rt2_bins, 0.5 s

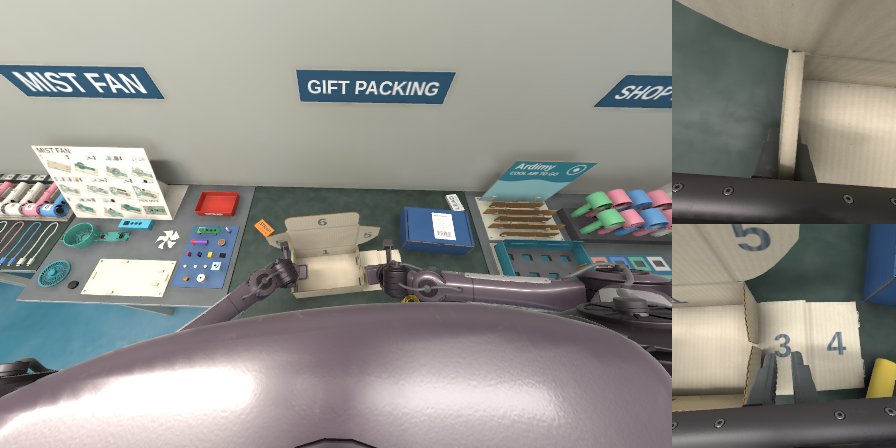R 349 -169 908, 46 1 -89, 5 -100 1, 14. L 386 118 821, 29 0 -96, 1 -100 0, 8. Base. Head -6 60. Camera 118 -8 1638, 49 -5 -87, -10 -99 0

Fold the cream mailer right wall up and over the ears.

0 153 49 113 124 187 144 222 128 128 128 128 128 128 255 128 128 128 128 128
